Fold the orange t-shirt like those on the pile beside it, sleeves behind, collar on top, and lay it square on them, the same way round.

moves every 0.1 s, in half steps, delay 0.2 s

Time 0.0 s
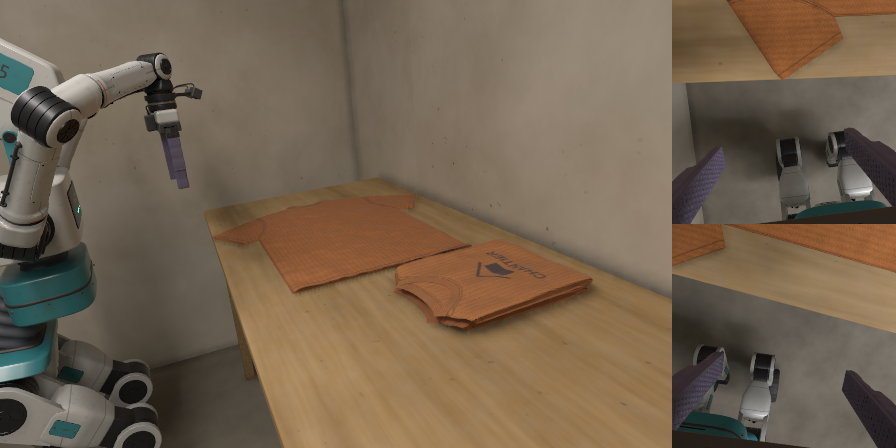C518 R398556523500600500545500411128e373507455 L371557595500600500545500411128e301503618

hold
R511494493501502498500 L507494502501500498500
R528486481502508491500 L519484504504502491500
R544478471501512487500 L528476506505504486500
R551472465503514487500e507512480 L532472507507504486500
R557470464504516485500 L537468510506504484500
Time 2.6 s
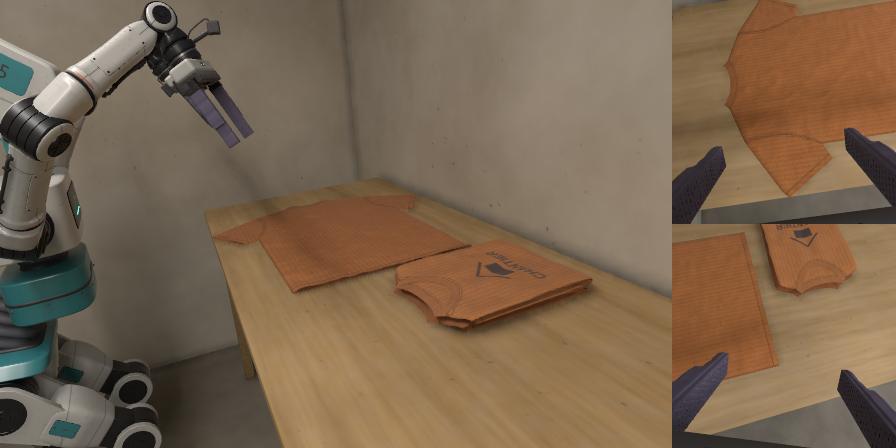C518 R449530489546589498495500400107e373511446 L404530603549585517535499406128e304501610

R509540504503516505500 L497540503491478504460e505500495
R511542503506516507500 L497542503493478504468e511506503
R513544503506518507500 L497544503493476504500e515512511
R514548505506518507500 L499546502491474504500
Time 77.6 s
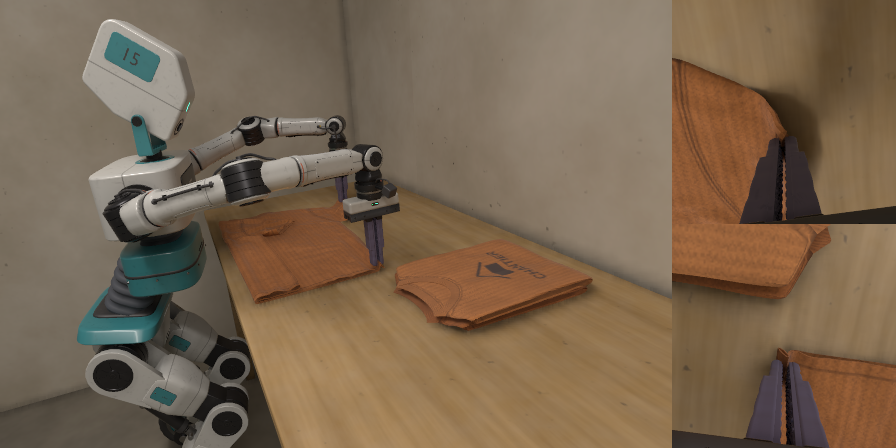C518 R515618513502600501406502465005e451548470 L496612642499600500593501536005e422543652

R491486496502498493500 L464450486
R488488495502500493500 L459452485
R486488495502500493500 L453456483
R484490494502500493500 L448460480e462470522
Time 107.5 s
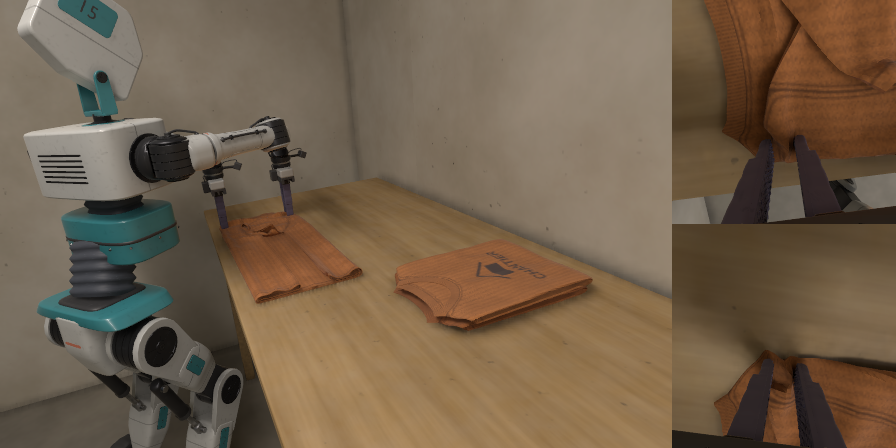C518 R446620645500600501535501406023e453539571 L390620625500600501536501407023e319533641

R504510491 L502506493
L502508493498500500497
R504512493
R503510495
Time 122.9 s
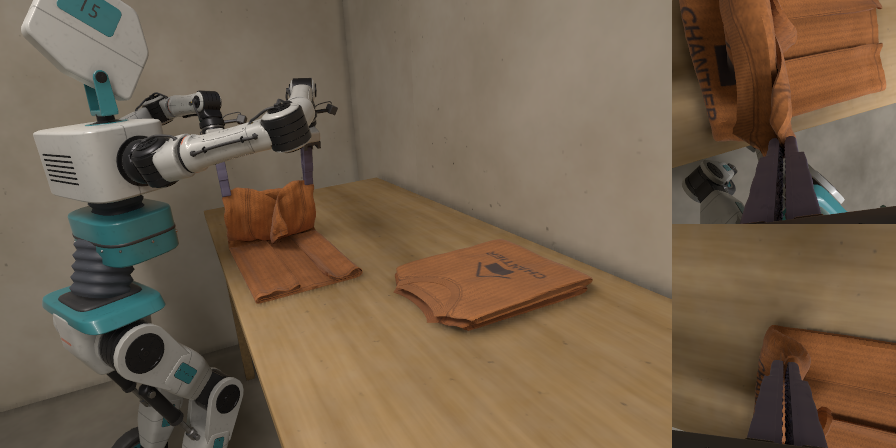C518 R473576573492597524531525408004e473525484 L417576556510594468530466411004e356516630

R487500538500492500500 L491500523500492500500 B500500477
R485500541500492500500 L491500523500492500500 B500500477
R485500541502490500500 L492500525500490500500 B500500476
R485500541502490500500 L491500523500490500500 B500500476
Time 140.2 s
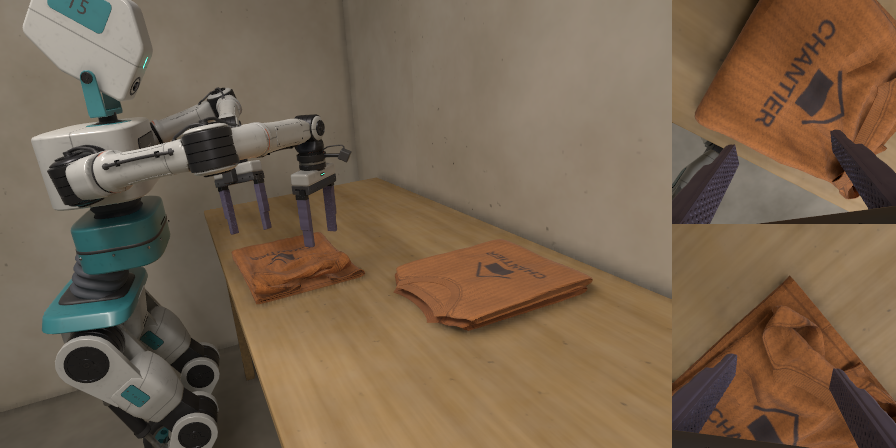C518 R482598514500600500452500412100e443527450 L435595532510597479589482459099e411516619

R460506512500530500500 L496502552506472509500
R456508513500530500500 L496502550506472507500
R455510511500530502500 L495504548507472504500
R455512511500530502500 L495504547507472504500
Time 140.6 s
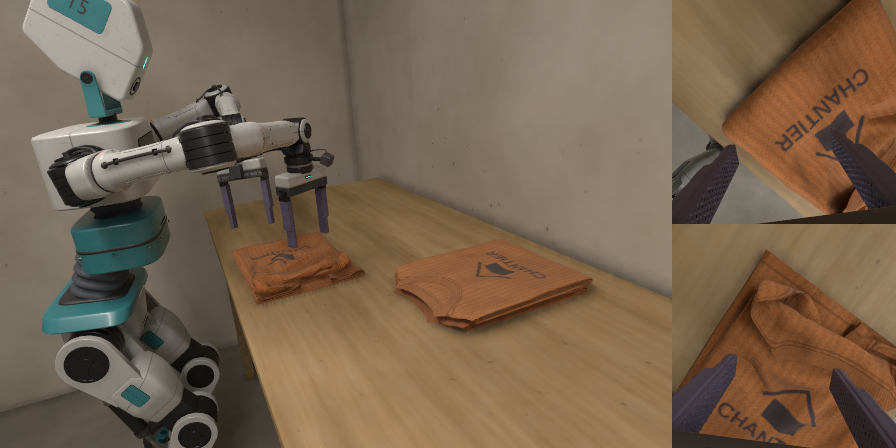C518 R473599518500600500430500428100e442526449 L434595546506599486598492482099e407514625

R457512508500530500500 L494506545507472504500
R463514507500528500500 L496506544507474504500
R470516505500526500500 L498506542507474504500
R476520504500526502500 L497506538506476507500
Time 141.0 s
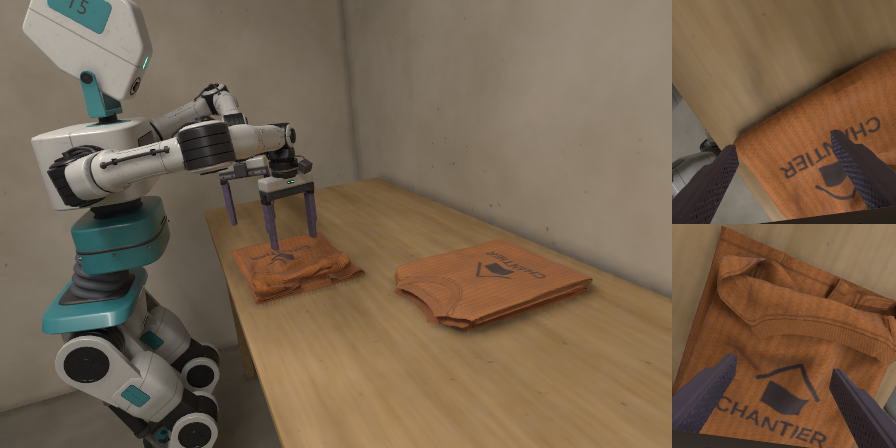C518 R464601520500600500417500444100e442526449 L433596555505599491600495500099e403513630

R483524504500520502500 L497508538505476505500
R490530502500512500500 L496508536505476505500
R494540501500506500500 L496506534505478505500e490492509
R498546500 L497506530505482503500
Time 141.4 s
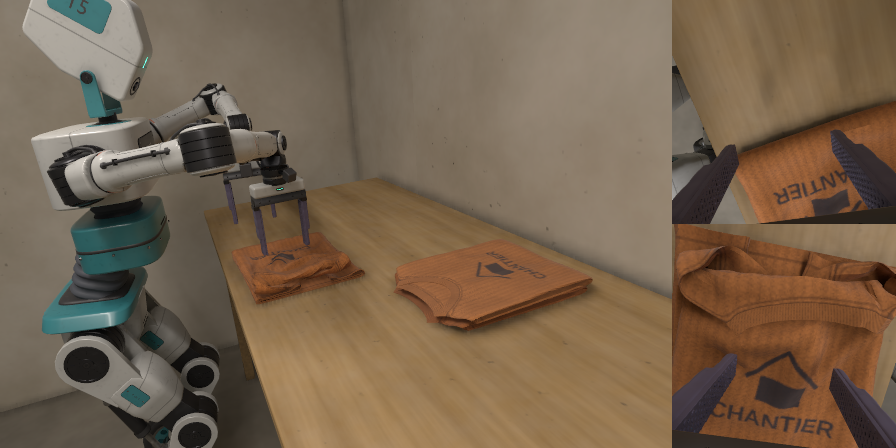C518 R458606521500600500407500462100e442527449 L432597565502600497598499522099e401513634

R500532500 L500504516504490501500
L499502506502496501500
hold
hold
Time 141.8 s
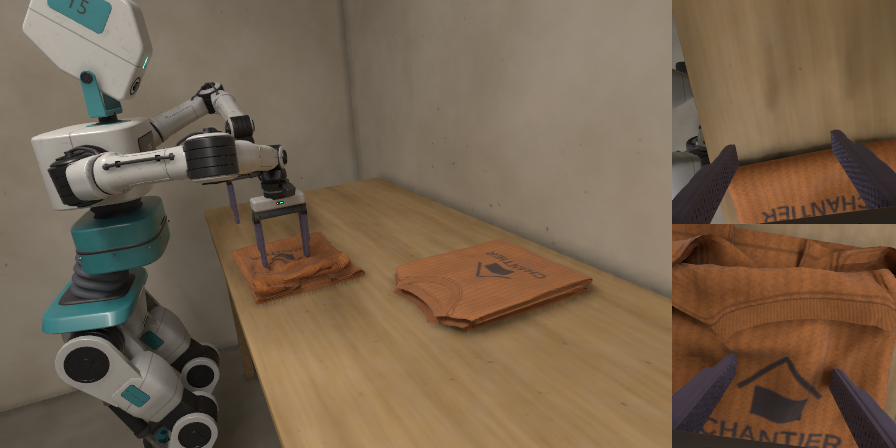C518 R457614521499600500406499465100e443531449 L432599571500600500594500535099e399512635

L500500500
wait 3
R502502491
R506502482
R509502477
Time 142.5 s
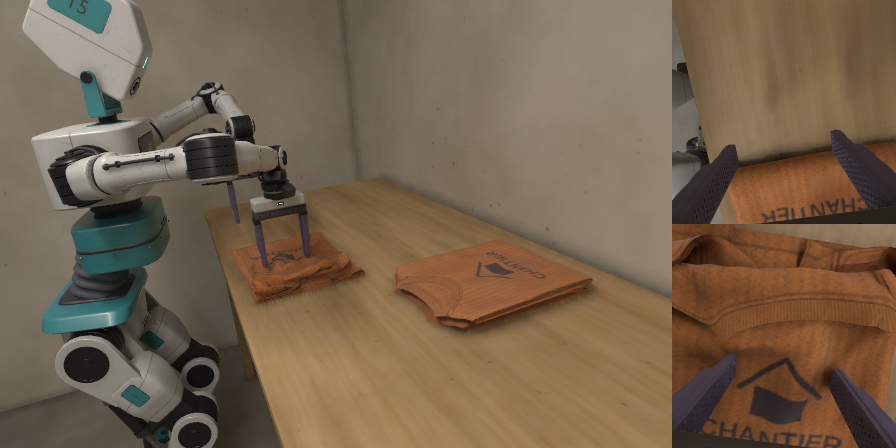C518 R457614521500600500406500465100e443531449 L432599571499600500594500535099e399512635

R509502477e494496483
R509502477e493496479
R510502475e490494476
R510502473500500498500e490500478
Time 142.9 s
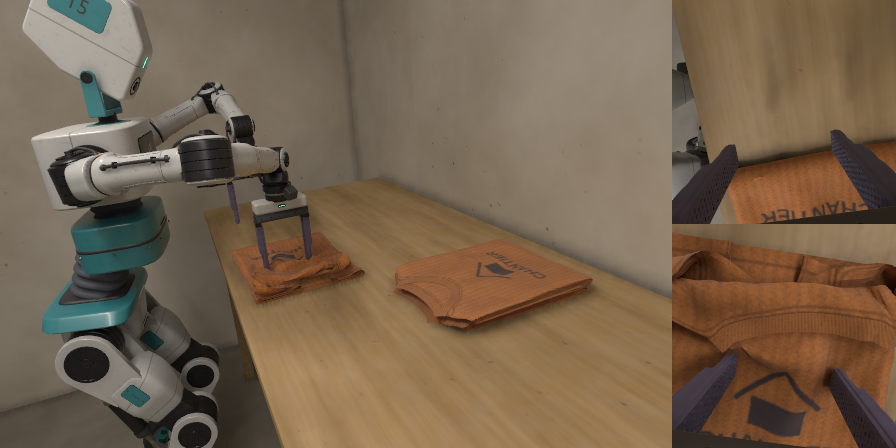C518 R458614517500600500406500465100e442531445 L432599571499600500594500535099e399512635

R510500473e490502478
R512500472500500500500e490500478
R511504470
R511502470
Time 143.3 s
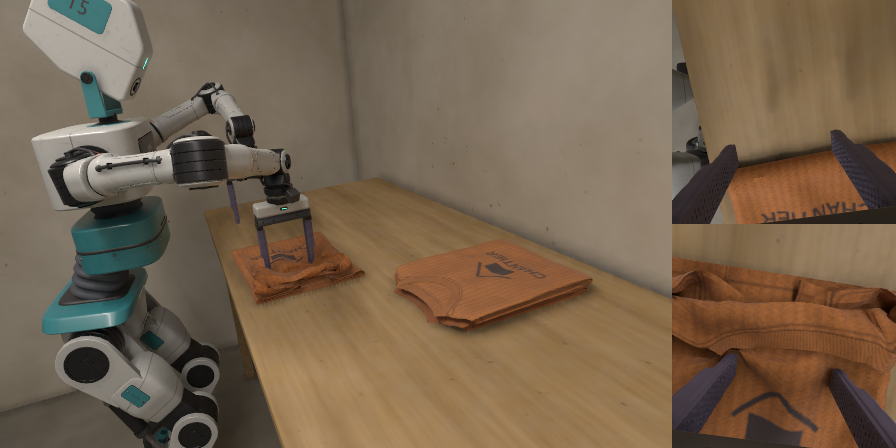C518 R461615511500600500406501465100e440531441 L432598571500600500594500535099e399512635

R511502470
R511500470
R511500470
R511500470
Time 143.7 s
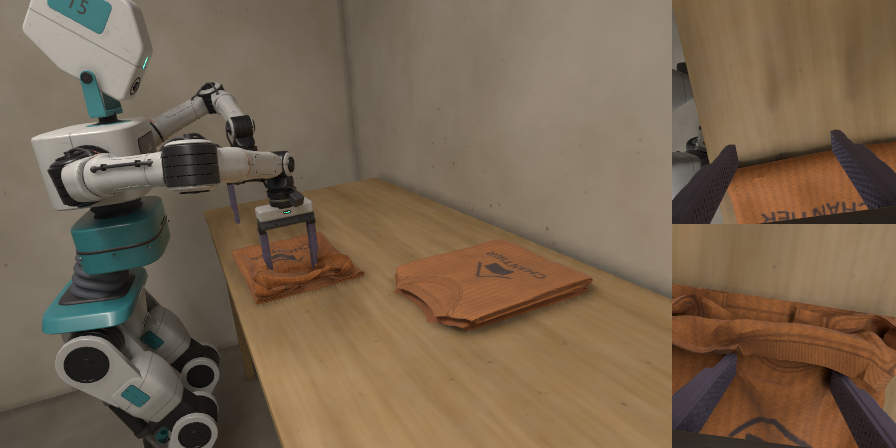C518 R463615505500600500407500465100e437531436 L432599571500600500594500535099e399512635

R511502470
R510502473
R510500473
R510500473
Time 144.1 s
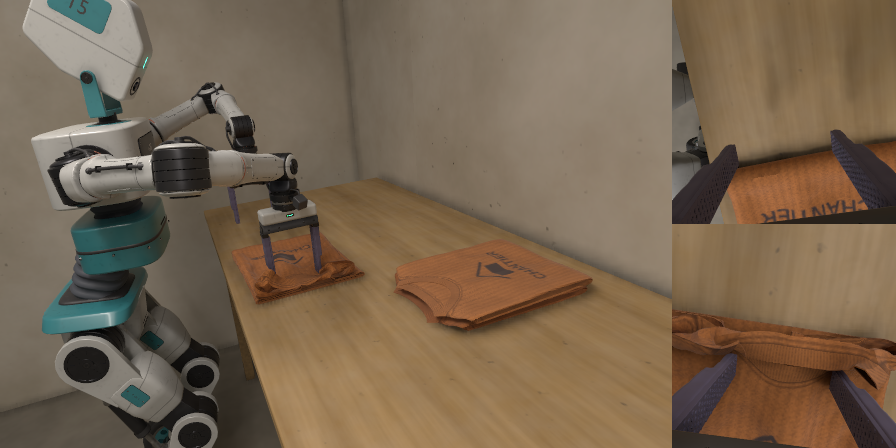C518 R465615499500600500406500465100e435532431 L432599571499600500594500535099e399512635

R510500475
R509500477
R509500477
R507500478
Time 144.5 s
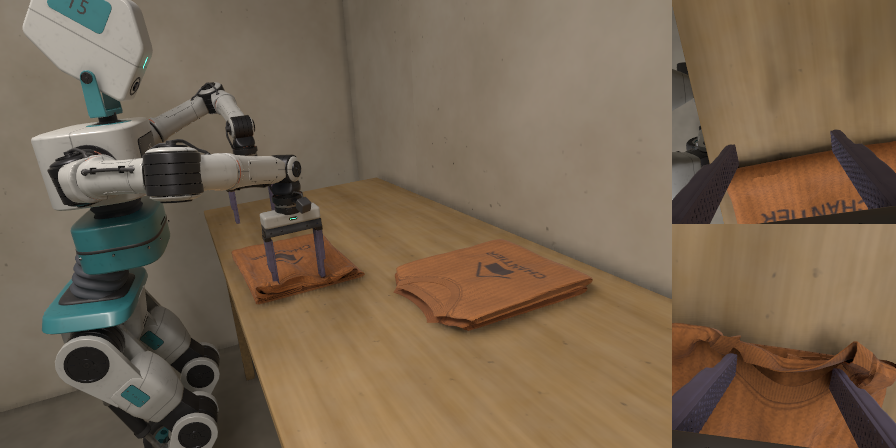C518 R468615493500600500407500465100e433532428 L432599571499600500594500535099e399512635

R507500480
hold
hold
R500500500
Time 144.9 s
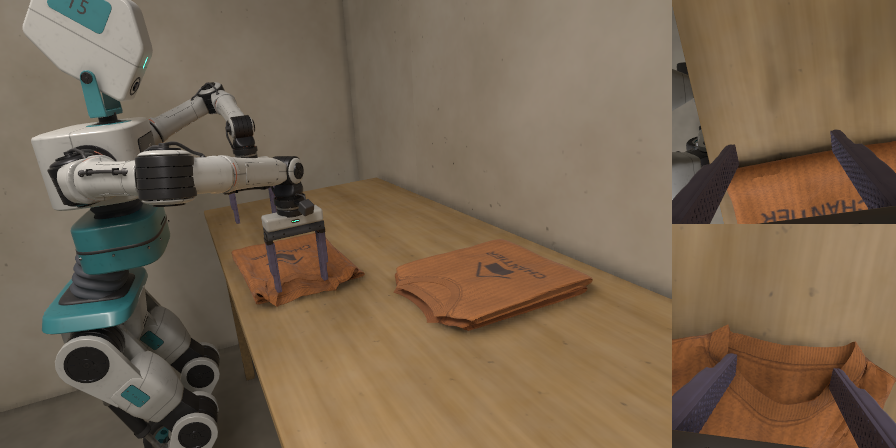C518 R469615488500600500407500465100e431533425 L432599571499600500594500535099e399512635

hold
R500496500 L501500498
R500480500 L507504486
R500466500 L512508472
R501466506 L516510465
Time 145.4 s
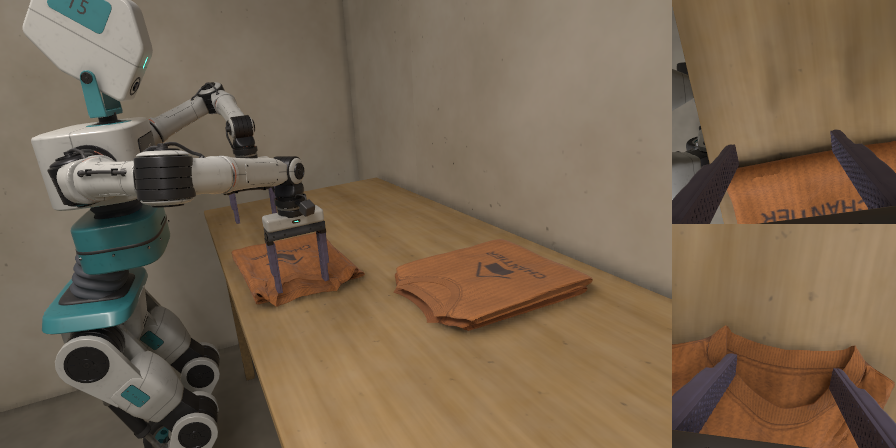C518 R470615487500600500406500465100e430533425 L432599570500600500594500535099e399512635

R504476517e510484516 L517512461500500498500
R507482537e520482530 L519516460
R511488555 L521516458
R511494561 L524516453
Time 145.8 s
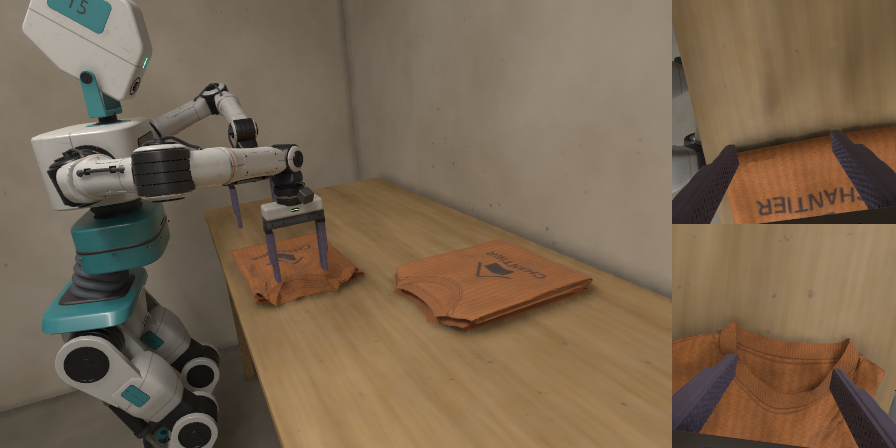C518 R470608489500600500406500465100e431530426 L435601563500600500594500535099e404513629

R511498563 L525518449
R513504563 L521520452
R512512559 L517524461
R508518543 L511528477
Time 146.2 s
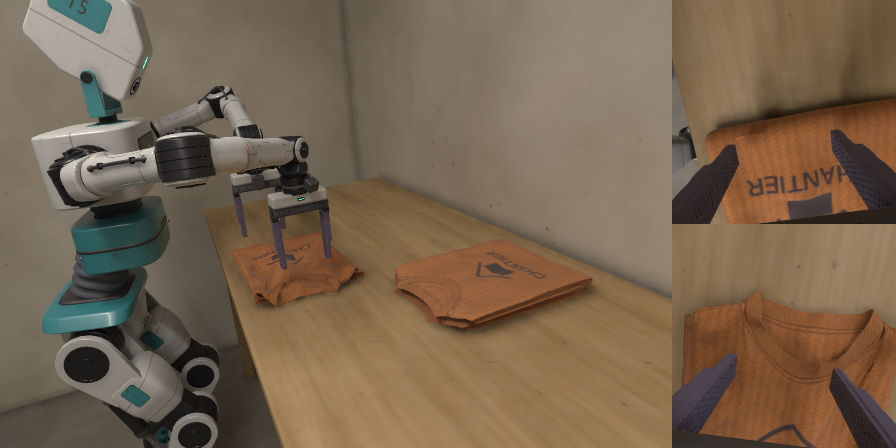C518 R472607502500600500406500465100e437528436 L440604553500600501594500535099e411516619

R505522528 L504532491
R503532512 L501536498
R500538502 L502536500
R500526500 L500524500
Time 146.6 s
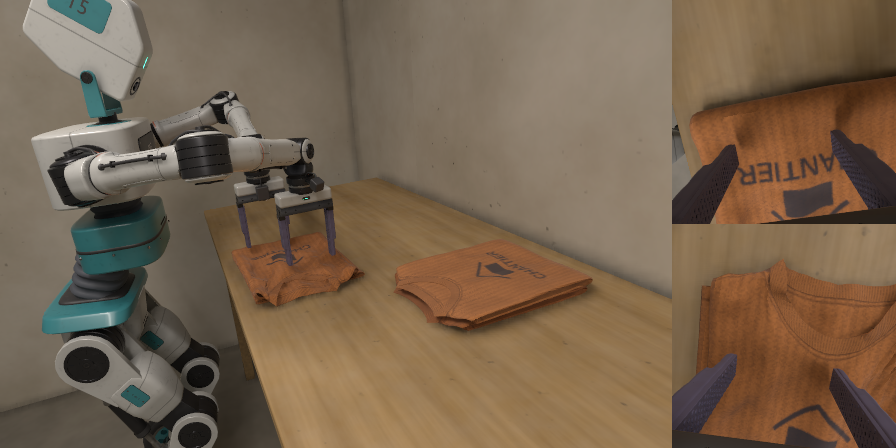C518 R474610511500600500406500465100e441530445 L442610548500600500594500535099e414520613

hold
hold
hold
hold
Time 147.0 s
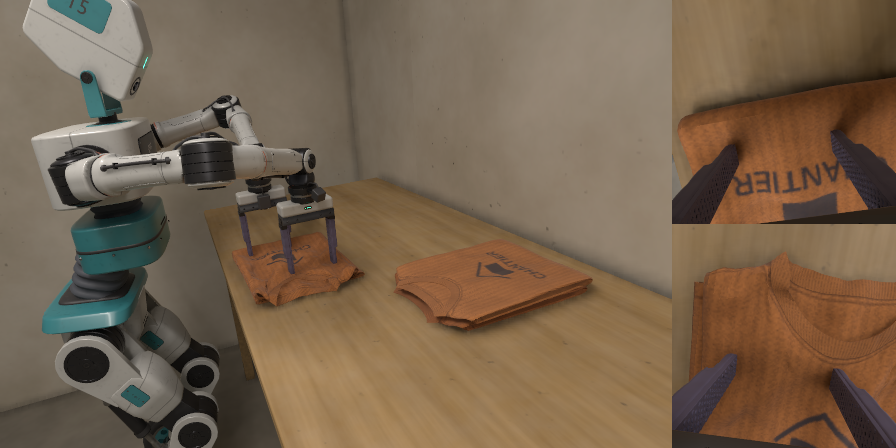C518 R475616512500600500406500465100e442533446 L442616548500600500594500535099e415522613

R500502500 L500502500
R500504500 L500504500
R500506500 L500504500
R500506500 L500504500
R500506498 L500506500
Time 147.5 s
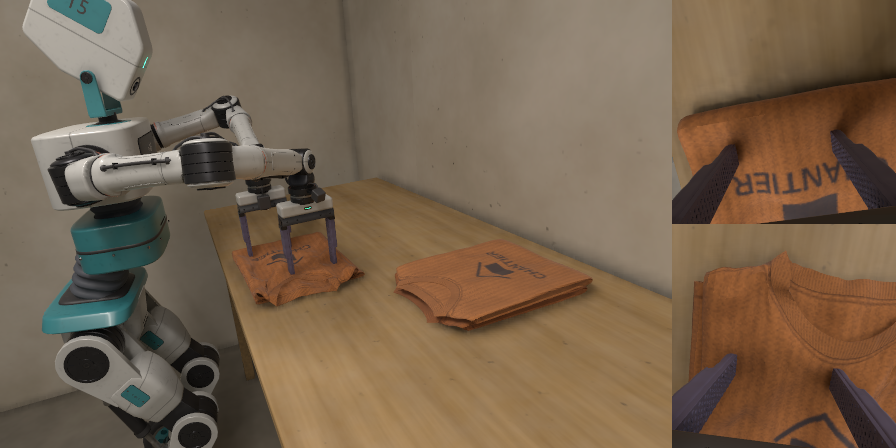C518 R475616512500600500406500465100e442533446 L442616548500600500594500535099e415523613

R500506498 L500506500
R500506500 L500504500
R500506500 L500504500
R500506500 L500506500
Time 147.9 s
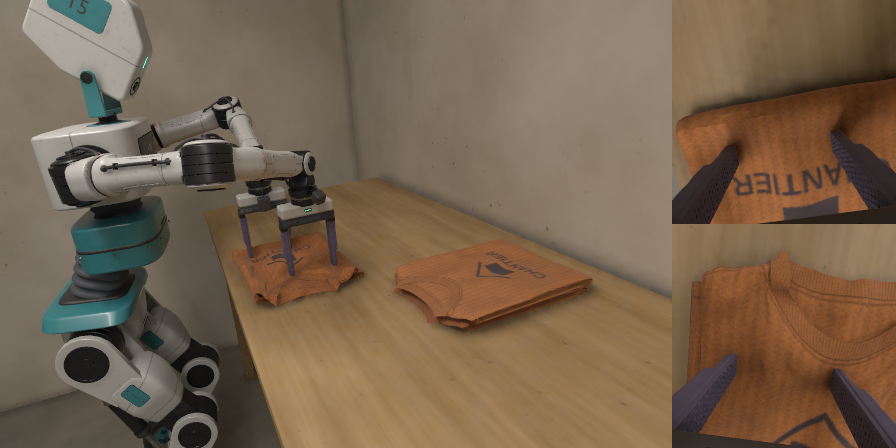C518 R475617512500600500406500465100e442533446 L442617548500600500594500535099e415523613

R500506500
R500506500 L500504500
L500506500
L500506500
